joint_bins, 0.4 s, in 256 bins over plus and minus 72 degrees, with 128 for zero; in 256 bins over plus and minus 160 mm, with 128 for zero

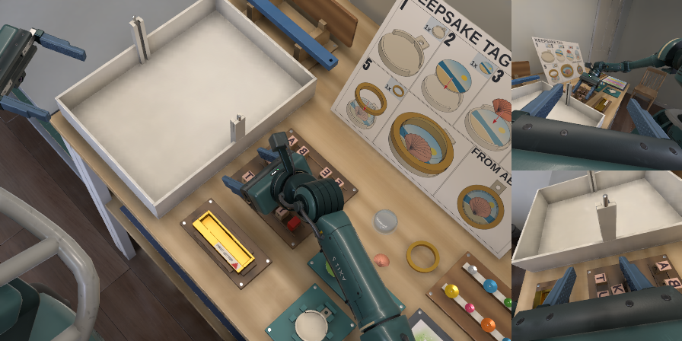R joints 37 51 -48 103 -100 45 -26, 516 -147 60, 42 66 -62, 84 -54 0, 74. L joints 41 38 -23 83 -50 83 -69, 491 149 244, -9 -99 -7, -100 9 -1, 110. Torso joints 385. Base. Camera 10 -278 1092, 44 10 -89, 26 -97 2

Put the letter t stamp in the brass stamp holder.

128 128 128 128 128 128 128 69 128 128 128 128 128 128 128 255 128 128 128 128
